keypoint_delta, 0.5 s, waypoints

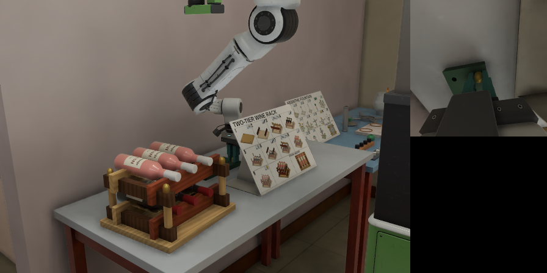R 106 585 1697, 1 100 0, 74 0 -68, 19. Base. Camera 619, -1 27 96, 100 3 0

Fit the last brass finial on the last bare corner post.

R494440493513500487485500512 B500500500
